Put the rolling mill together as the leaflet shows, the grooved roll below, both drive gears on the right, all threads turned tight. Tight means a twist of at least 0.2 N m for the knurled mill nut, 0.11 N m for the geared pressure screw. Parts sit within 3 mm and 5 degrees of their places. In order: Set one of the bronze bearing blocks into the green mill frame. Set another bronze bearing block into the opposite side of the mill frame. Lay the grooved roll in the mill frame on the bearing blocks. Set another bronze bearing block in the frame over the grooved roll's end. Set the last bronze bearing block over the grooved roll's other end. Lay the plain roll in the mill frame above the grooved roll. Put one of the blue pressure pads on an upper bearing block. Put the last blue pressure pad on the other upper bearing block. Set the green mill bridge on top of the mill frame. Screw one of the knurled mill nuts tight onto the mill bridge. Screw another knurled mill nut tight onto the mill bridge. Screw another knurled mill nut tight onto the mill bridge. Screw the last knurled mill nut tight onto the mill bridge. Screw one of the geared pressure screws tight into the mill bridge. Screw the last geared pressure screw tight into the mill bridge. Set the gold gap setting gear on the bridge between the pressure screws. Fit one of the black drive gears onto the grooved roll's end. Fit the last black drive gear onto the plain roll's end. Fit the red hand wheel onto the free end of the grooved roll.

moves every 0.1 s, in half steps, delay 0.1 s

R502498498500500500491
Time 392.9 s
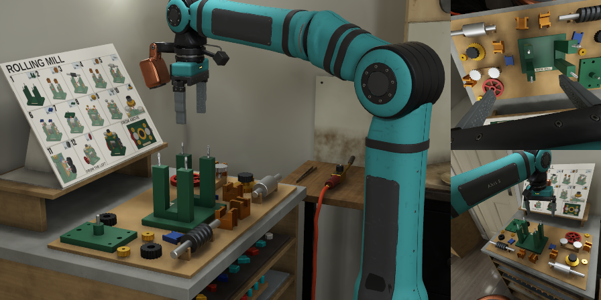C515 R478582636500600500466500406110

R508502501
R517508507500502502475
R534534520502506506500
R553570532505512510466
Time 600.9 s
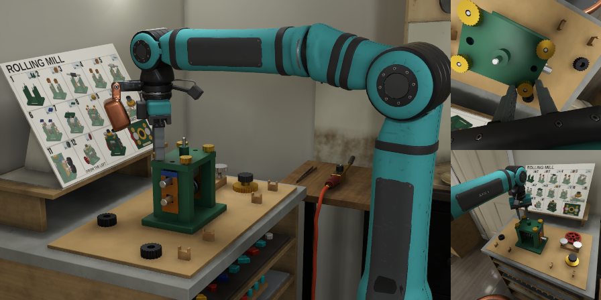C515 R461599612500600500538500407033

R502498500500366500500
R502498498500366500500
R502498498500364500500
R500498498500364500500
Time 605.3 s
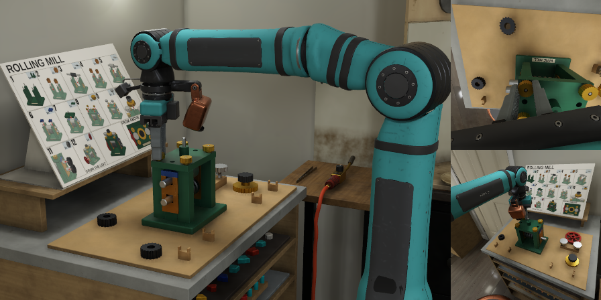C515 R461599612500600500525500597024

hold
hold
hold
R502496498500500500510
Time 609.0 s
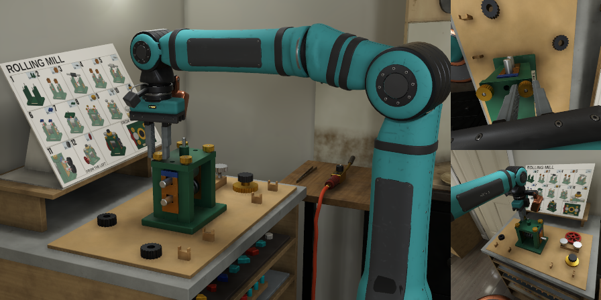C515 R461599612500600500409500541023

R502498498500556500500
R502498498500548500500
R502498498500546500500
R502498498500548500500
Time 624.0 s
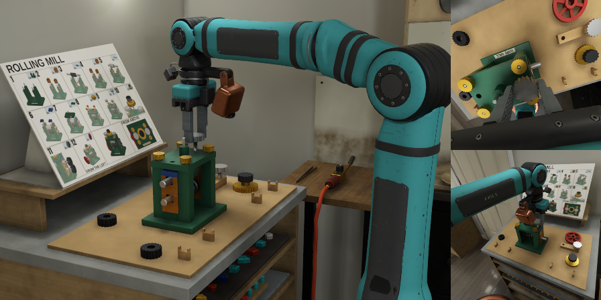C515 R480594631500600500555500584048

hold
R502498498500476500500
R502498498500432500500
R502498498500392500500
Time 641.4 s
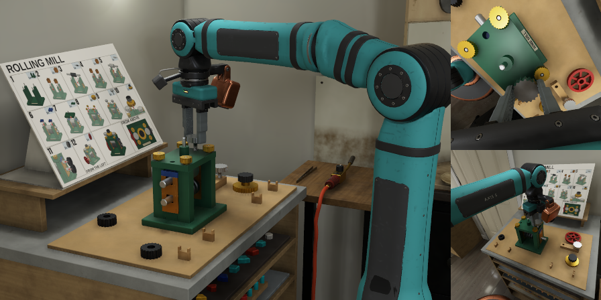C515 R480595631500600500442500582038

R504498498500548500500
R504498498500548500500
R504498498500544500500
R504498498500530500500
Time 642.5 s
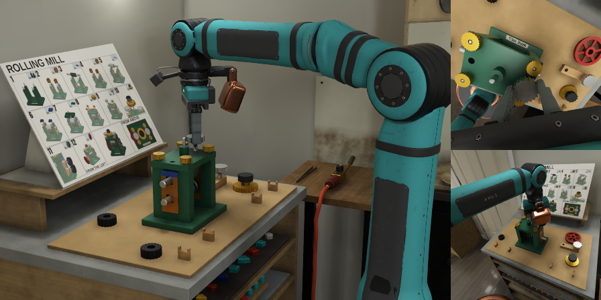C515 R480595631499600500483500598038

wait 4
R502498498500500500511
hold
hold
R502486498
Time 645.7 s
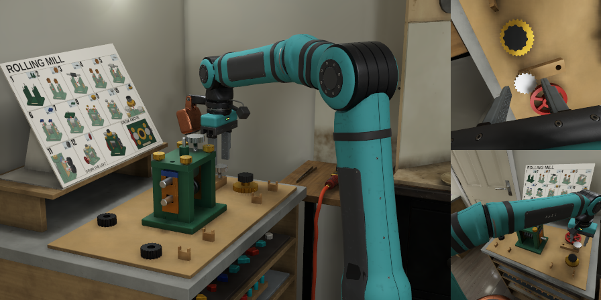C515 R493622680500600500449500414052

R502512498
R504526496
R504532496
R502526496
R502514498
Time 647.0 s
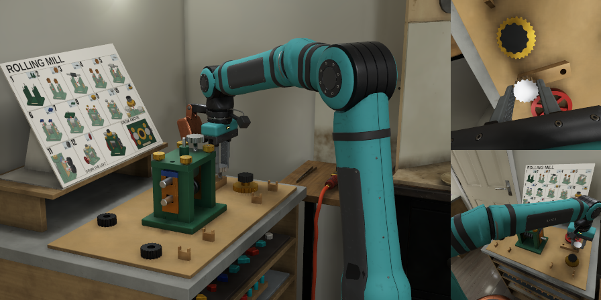C515 R494627680500600500449500414038

R500410494502496500500
R497394484502476500500
R492382469500448500500
R484380445500416500500
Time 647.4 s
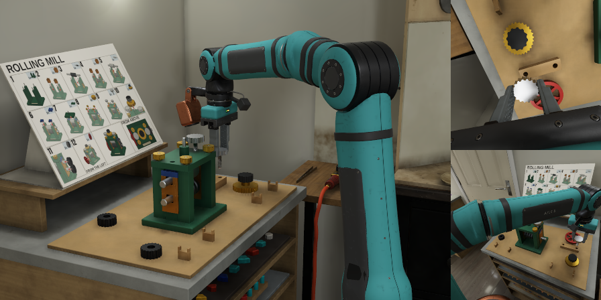C515 R494614680500600500452500412038

R474384424500394500500
R471398408500380500500
R469412402500374500500
R469426402498372498500
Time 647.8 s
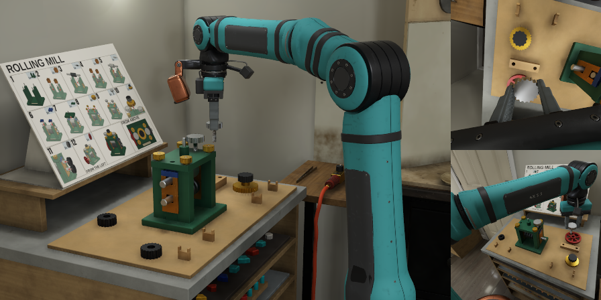C515 R490594669500600501507501400038

R467436402498372498500
R467444400498374500500
R466450398498374500500
R466454394500374500500
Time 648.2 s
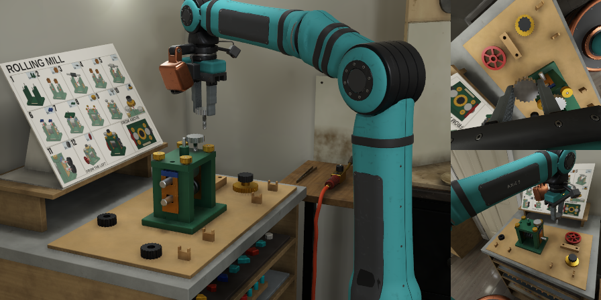C515 R484583652500600500575500434038

R464460388500372500500
R461468379500372500500
R458476371498374500500
R456496367498386500500
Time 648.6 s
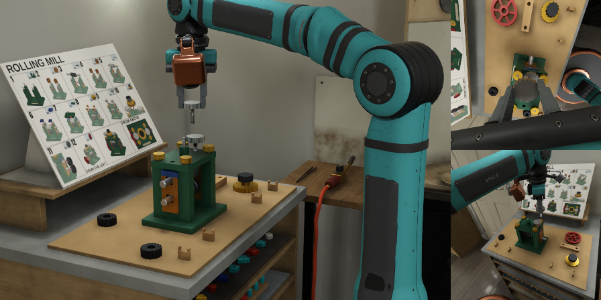C515 R477576633500600501600500504038

R456518373498402500500
R466550398500434500500
R477570432500464500500
R489572465
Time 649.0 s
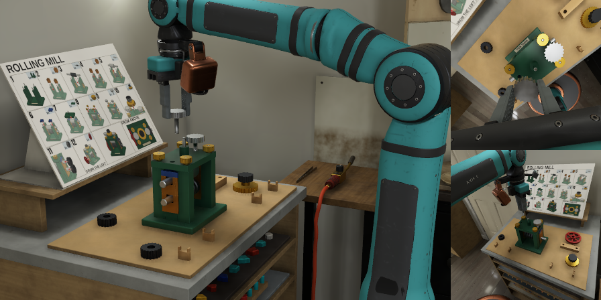C515 R470578612500600501579500561038

R497556486
R502532496
hold
hold
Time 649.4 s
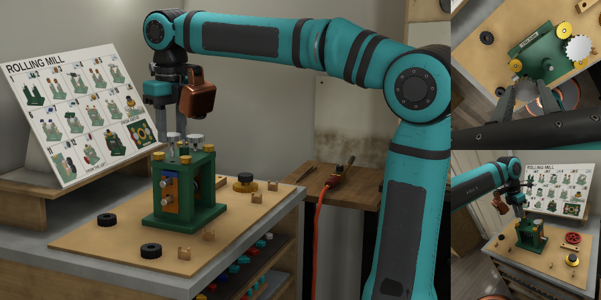C515 R468589608500600500576500565038

hold
hold
hold
R500498500
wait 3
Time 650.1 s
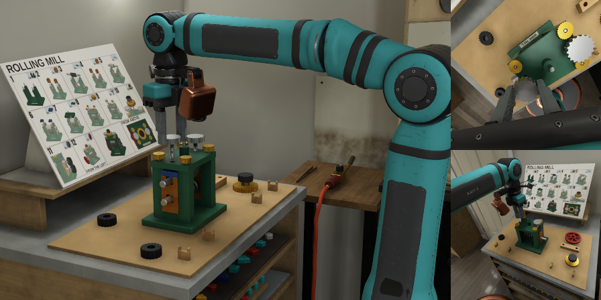C515 R468590608500600500576500565038

hold
R502500498
R504504498
R504508498
R504510498
R502512498
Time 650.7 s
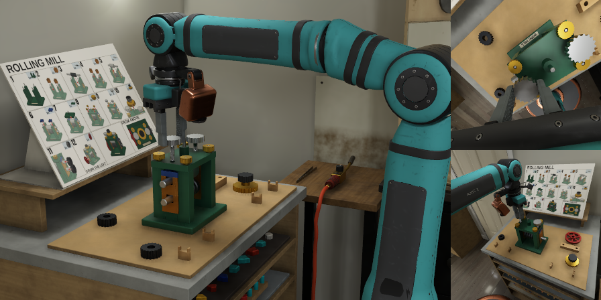C515 R468590608500600500576500565038

R502512498
R502510500
R502510500
R502508500
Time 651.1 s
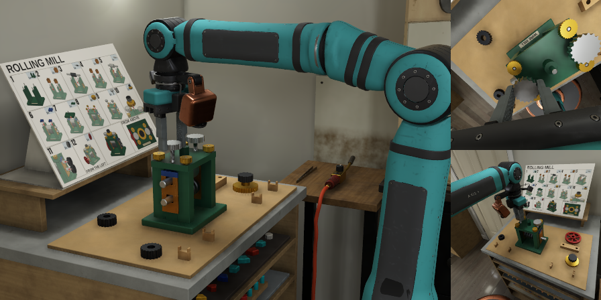C515 R468593608500600500576500565038

hold
R502496498
hold
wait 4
R504496498500544500500
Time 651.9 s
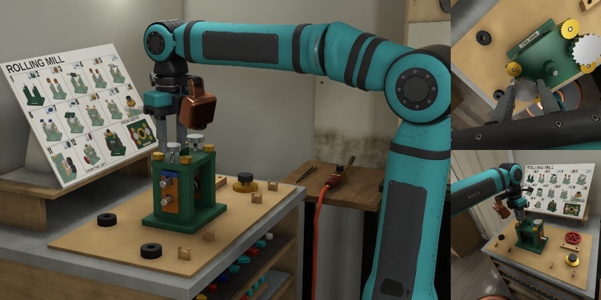C515 R468594608500600500576500565038

R504496498500590500500
R504496498500626500500
R504496498500634500500
R504496498500634500500
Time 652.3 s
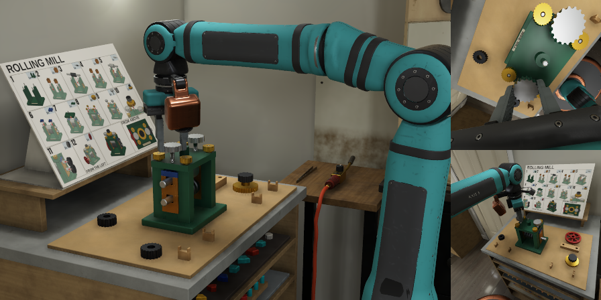C515 R468594608500600500598500519038

R504496498500636500500
R504496498500636500500
R504496498500636500500
R504496498500636500500
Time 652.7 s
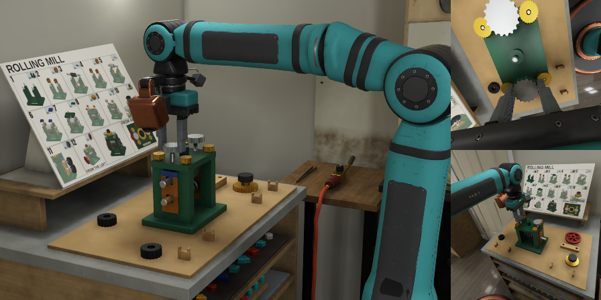C515 R468594608500600500582500442038

R504496498500636500500
R504496498500636500500
R504496498500634500500
R504496498500634500500
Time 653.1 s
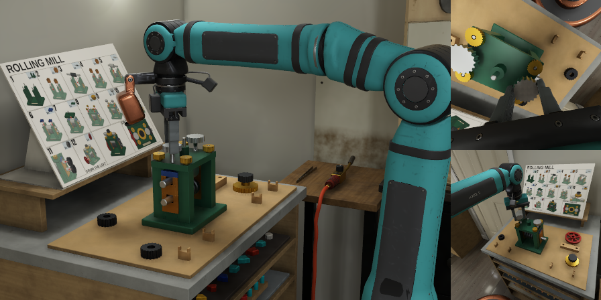C515 R468594608500600500514500401038

R504496498500636500500
R504496498500636500500
R504496498500636500500
R504496498500636500500
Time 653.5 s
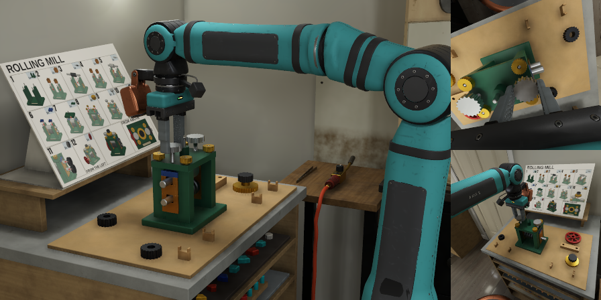C515 R468594608500600500438500421038

R504496498500636500500
R504496498500636500500
R504496498500636500500
R504496498500636500500
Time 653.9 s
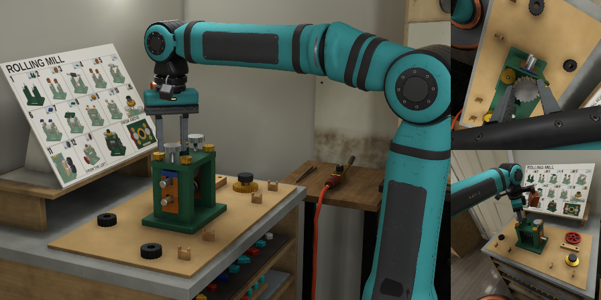C515 R468594608500600500400500501038

R504496498500636500500
R504494498500634500500
R504494498500634500500
R502494498500636500500
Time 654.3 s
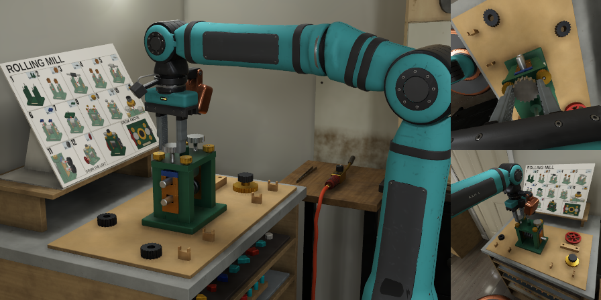C515 R468594608500600500424500565038

R502494498500636500500
R502494498500636500500
R502494498500634500500
R502494498500614500500
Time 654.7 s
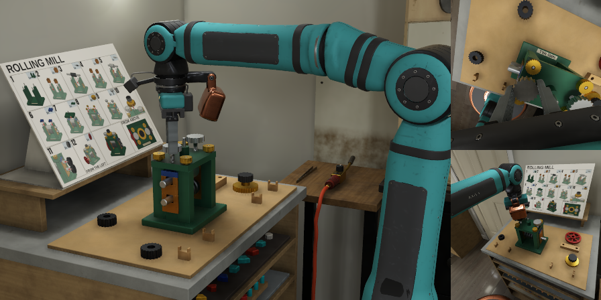C515 R468594608500600500496500600038

R502494498500572500500
hold
hold
hold
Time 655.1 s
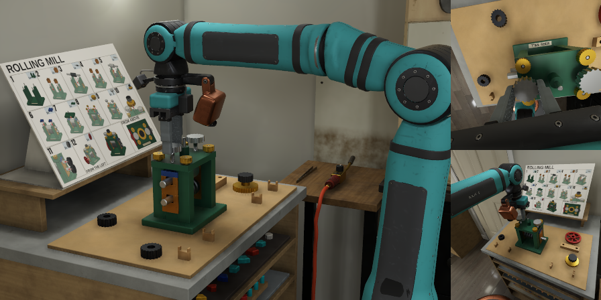C515 R468594608500600500537500593038

hold
R502496498
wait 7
R502498498500500500510
R502496498500500500509
hold
hold
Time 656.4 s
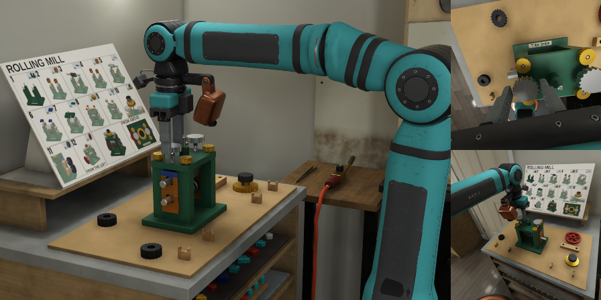C515 R468594608500600500537500593047

R502498500500494500500
R502498498500456500500
R502498498500412500500
R502498498500378500500
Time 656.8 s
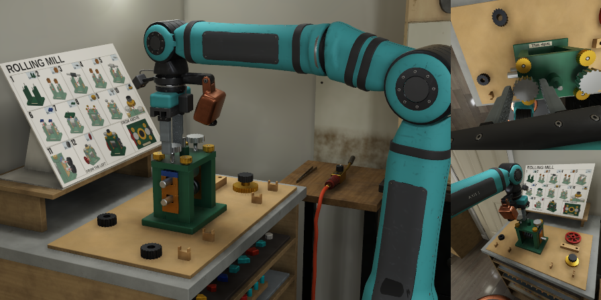C515 R468594608500600500531500595047

R502498500500368500500
R502498500500366500500
R502498500500366500500
R502498498500366500500
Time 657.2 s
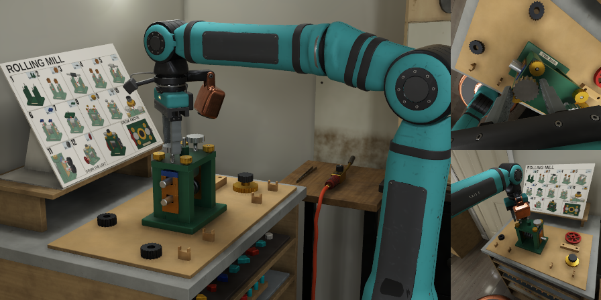C515 R468594608500600500457500590047

R502498498500366500500
R502498498500366502500
R502498498500366502500
R502498498500364502500
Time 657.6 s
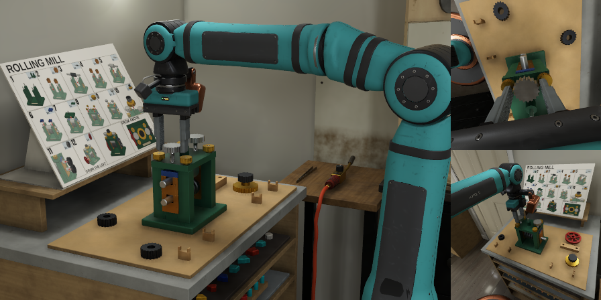C515 R468594608500600500405500532047

R502498500502364500500
R502498500502366500500
R502498500500366500500
R502498498500366500500
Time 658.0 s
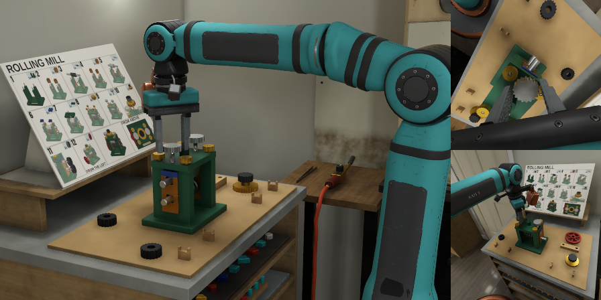C515 R468594608500600500412500452047

R502498498500366500500
R502498498500366500500
R502496498500366500500
R502498500500366500500
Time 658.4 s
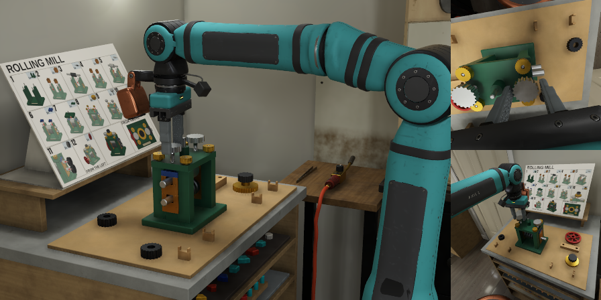C515 R468594608500600500473501404047

R502498500500366500500
R502498500498366500500
R502498498498366500500
R502498498500366500500
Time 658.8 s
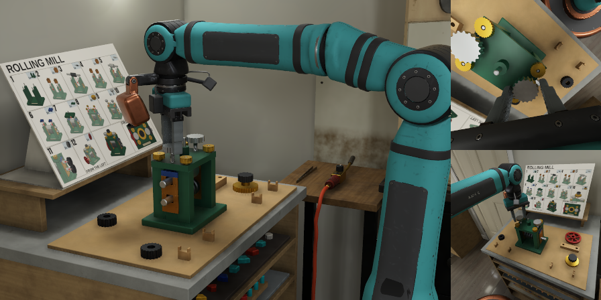C515 R468594608500600500552500414047

R502498498500366500500
R502498500500364500500
R502498500500364500500
R502498500500366500500
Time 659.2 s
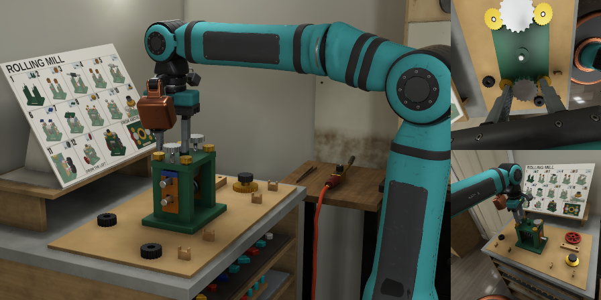C515 R469594608500600500598500478047

R502498498500366500500
R502498498500386500500
R500498498500428500500
R502498500502470500460
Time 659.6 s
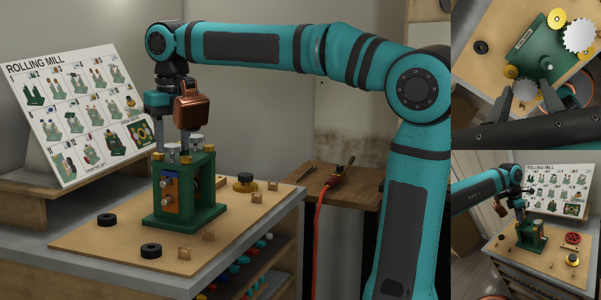C515 R469594608500600500584501554047

R502498500502494500460
R502500500500500500460
hold
R502500498500520500500
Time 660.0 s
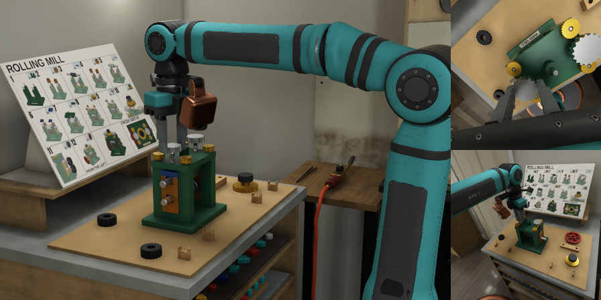C515 R468594608500600500576500565038

R502500498500564500500
R502500500500604500500
R502500500500628500500
R502500500500634500500
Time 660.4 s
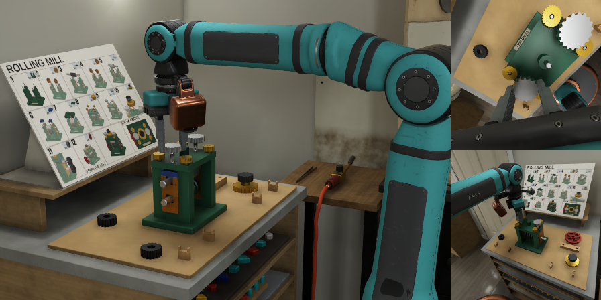C515 R468594608500600500595500531038

R502500500500636500500
R502498500500636500500
R504498500500636500500
R504498500500636500500
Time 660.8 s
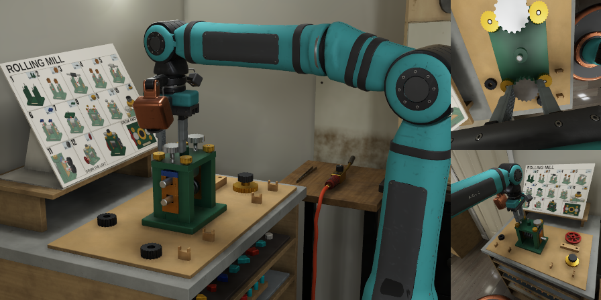C515 R468594608500600500588500453038

R504498500500636500500
R504498498500636500500
R504498498500634500500
R504498498500634500500
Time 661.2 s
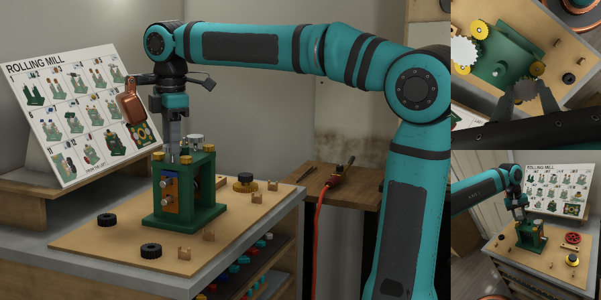C515 R468594608500600500516500401038

R504498498500636500500
R504498498500636500500
R504498498500636500500
R504498498500636502500
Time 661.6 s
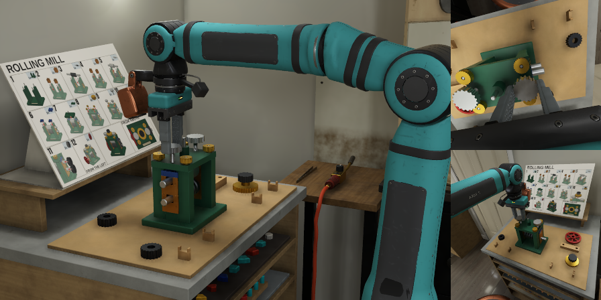C515 R468594608500600500448500414038

R504498498500636502500
R504498498500636502500
R504498496498634500500
R504498496498636500500
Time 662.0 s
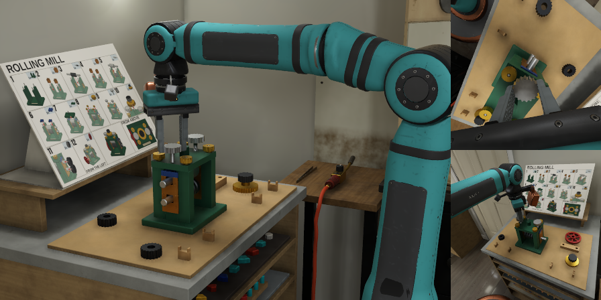C515 R468594608500600501402500479038

R504498496498636500500
R504498496500636500500
R502498496500634500500
R502498496500636500500
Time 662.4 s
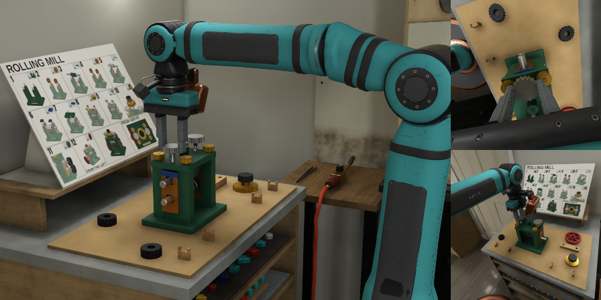C515 R468594608500600500417500556038

R502498496500636500500
R502498498500636500500
R502496498500636500500
R502496498500632500500
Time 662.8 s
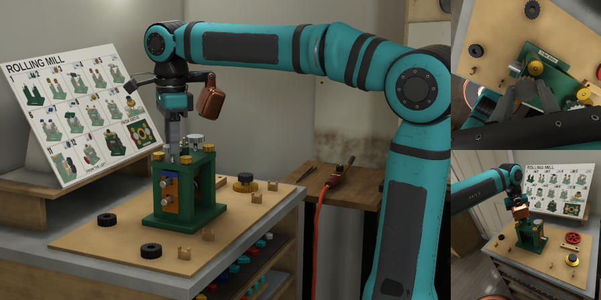C515 R469594608500600500484500599038

R502496498500598500500
R502496498500554500500
hold
hold
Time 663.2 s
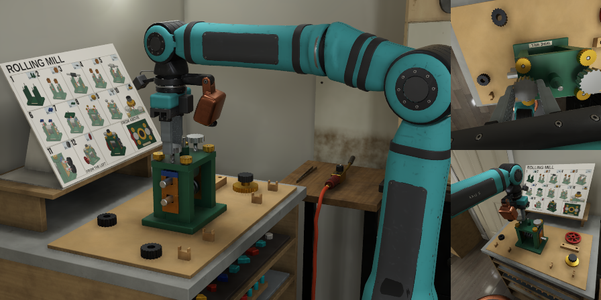C515 R468594608500600500537500593038

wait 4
R502494498
hold
hold
R502494498500500500510
R502496498500500500509
hold
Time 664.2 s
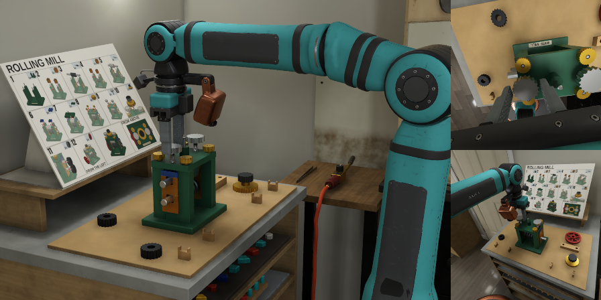C515 R469594608500600500537500593048

hold
R502498498500482500500
R502498498500442500500
R502498498500400502500
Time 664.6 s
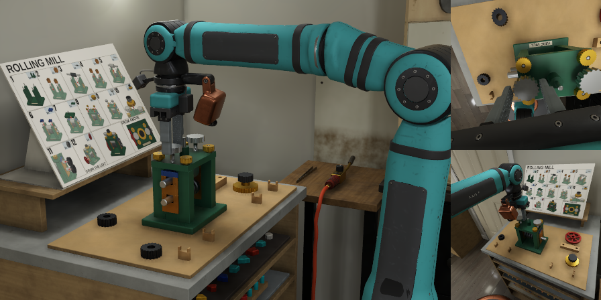C515 R469594608500600500526500596047

R502498500500374502500
R502498500500366500500
R502498500502366500500
R502498498502366500500
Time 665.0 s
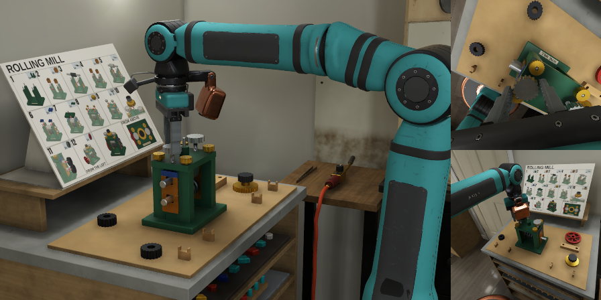C515 R469594608500600500461500592047

R502498498500366500500
R502498498500366500500
R500498498500366500500
R502498498500366502500
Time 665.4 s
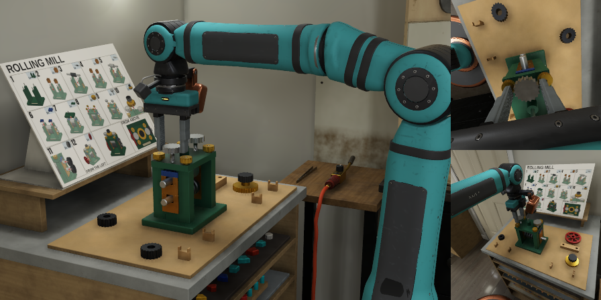C515 R468594608500600500406500535047

R502498498500366502500
R502498500500366502500
R502498500500366500500
R502498500500366500500
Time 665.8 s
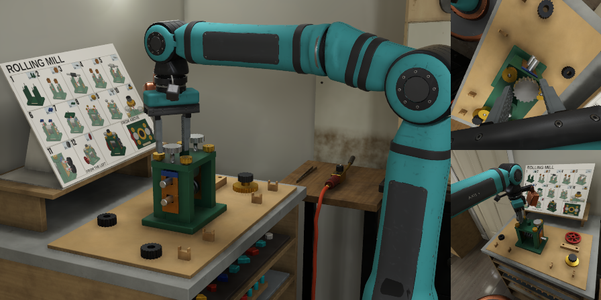C515 R468594608500600500410500456047

R502498498500366500500
R502498498500366500500
R502498498500364502500
R502498500500364502500
